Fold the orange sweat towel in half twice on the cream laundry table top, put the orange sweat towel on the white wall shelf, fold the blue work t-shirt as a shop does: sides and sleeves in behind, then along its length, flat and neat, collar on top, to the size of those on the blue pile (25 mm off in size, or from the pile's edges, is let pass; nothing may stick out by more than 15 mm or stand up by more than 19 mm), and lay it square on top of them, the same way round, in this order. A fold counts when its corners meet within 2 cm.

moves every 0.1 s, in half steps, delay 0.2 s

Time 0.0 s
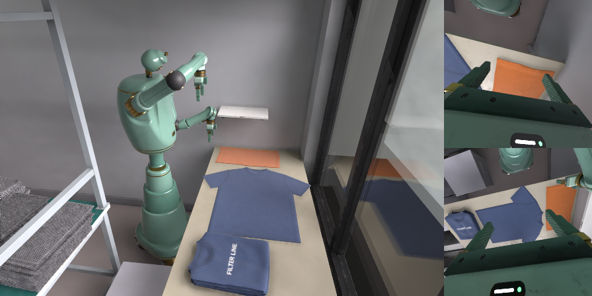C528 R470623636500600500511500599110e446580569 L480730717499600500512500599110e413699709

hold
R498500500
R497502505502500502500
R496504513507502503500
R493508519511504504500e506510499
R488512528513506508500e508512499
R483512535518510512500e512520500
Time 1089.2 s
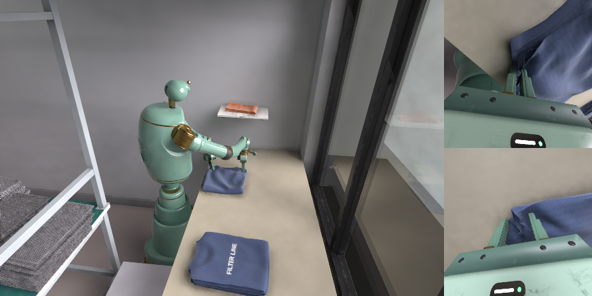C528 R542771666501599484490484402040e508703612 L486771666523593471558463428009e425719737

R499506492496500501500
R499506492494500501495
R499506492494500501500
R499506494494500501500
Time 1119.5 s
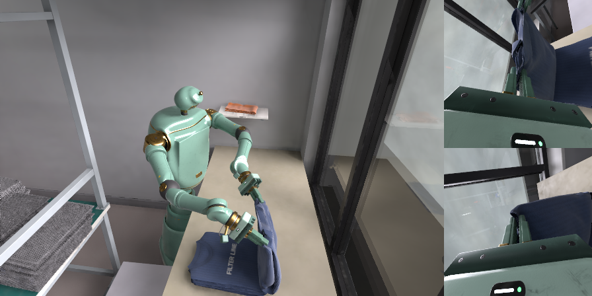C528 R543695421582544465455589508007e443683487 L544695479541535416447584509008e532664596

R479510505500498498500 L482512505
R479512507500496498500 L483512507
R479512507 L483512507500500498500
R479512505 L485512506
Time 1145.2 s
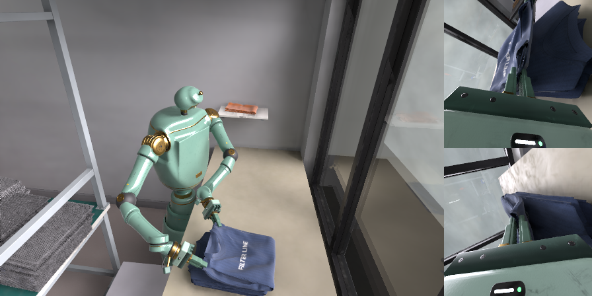C528 R486743435588545484455589508007e389706496 L498743491538529412453588509008e515700596

R486512504 L486512504
R486510502500498500500 L486510504
R486508502 L488508504
R492504503 L490504501
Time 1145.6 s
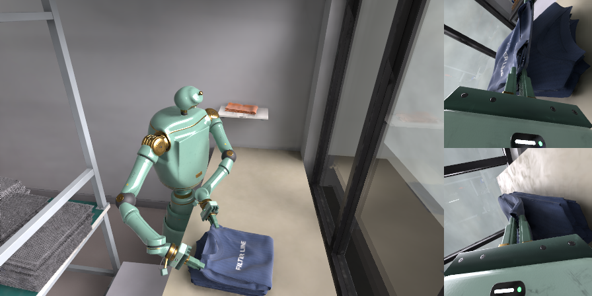C528 R483745436588545486455589508007e388707497 L495746492537528412454588508008e512702596

R494502503 L494504501
hold
L498500502
hold
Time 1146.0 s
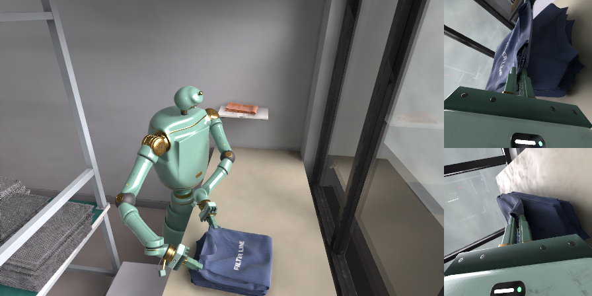C528 R482746436588545486455589508007e387707498 L494747492537528411453588508008e511702596

hold
hold
R500500500
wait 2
R498500502 L498500500
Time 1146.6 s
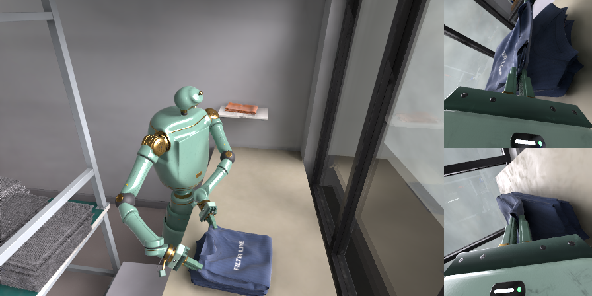C528 R482746436588545486455589508007e388707498 L494747492537528412453588508008e511703596

R496502503 L496502501
R494504503 L494504503
R492504501500500498500e496500501 L494504503e497512505
R492506501 L492506503500502498500e493516507
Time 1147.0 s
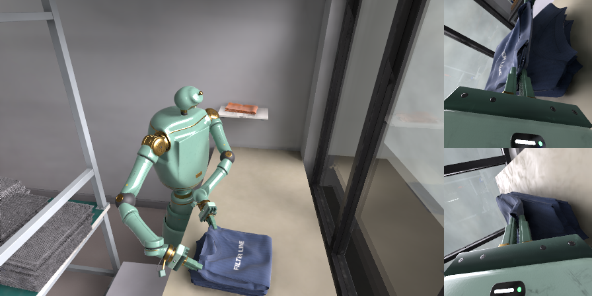C528 R481747436588545486455589508007e387708498 L493747492537528412453588508008e511703596

R492508501 L492508503e491516507
R492508503500500498500 L492508503
R492508503 L492508503
R494508501 L492510501
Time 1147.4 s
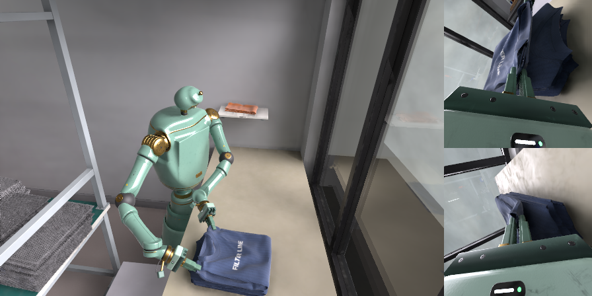C528 R479749436589544486457590508007e387708499 L492749493537528411454588508008e509706597

R494510501 L494510501
R494510503500500498500 L494508503
R494510503 L496508503
R496508501500500498500 L496508503
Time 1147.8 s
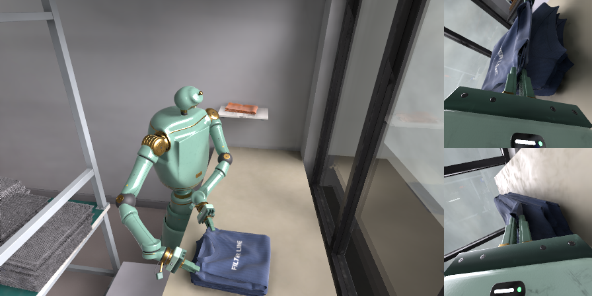C528 R478752437589543486457590508007e387710500 L490751493537528411454588508008e507707597

R498506500 L496508503
R498506502 L496506501
R498504502
L498500502
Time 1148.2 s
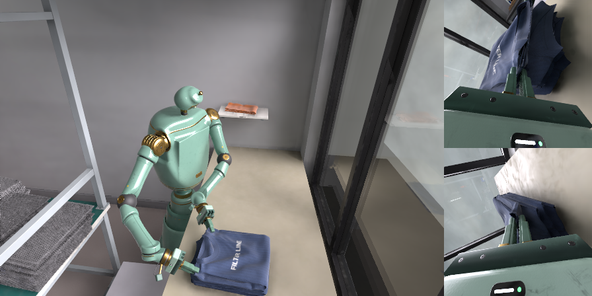C528 R478753437589543486458590508007e388712501 L490753493537528411454588508008e506708597

L500500502
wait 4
R500500500 L502500500
hold
hold
